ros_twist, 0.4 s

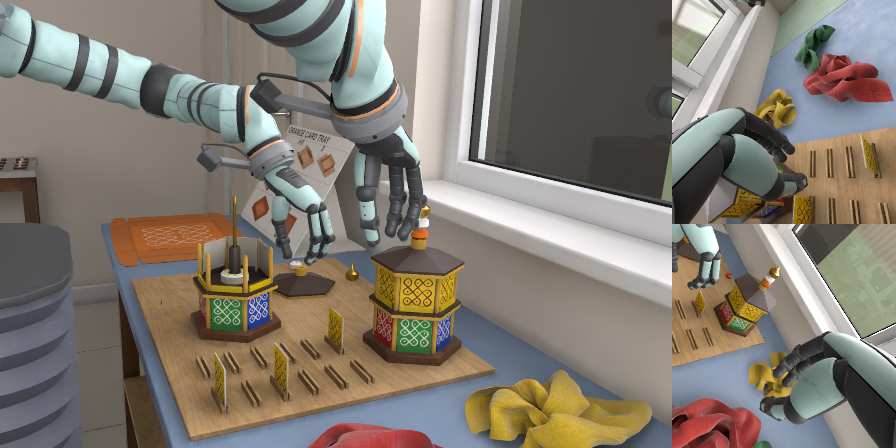R 452 -290 270, 0 0 -100, 90 43 0, 23, tips 13 21 105, 18 57 105, 3 57 105. L 453 -65 181, 1 1 -100, -61 80 0, 23, tips 12 -22 104, 17 -57 106, 4 -57 105. Base. Camera 172 -770 415, 41 88 -25, 91 -42 3

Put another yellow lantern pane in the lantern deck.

right_twist: {linear: {x: 0.000, y: 0.000, z: 0.000}, angular: {x: 0.00, y: 0.00, z: 0.00}}
right_gripper: {position: 0.023}
right_thumb: {thumb_x: 0.000, thumb_y: 0.000, thumb_z: 0.000}
right_index: {index_x: 0.000, index_y: 0.000, index_z: 0.000}
right_middle: {middle_x: 0.000, middle_y: 0.000, middle_z: 0.000}
left_twist: {linear: {x: -0.081, y: -0.091, z: -0.132}, angular: {x: 0.00, y: 0.02, z: 1.54}}
left_gripper: {position: 0.023}
left_thumb: {thumb_x: 0.000, thumb_y: 0.000, thumb_z: 0.000}
left_index: {index_x: 0.000, index_y: 0.000, index_z: 0.000}
left_middle: {middle_x: 0.000, middle_y: 0.000, middle_z: 0.000}
cmd_vel: {linear: {x: 0.000, y: 0.000}, angular: {z: 0.000}}
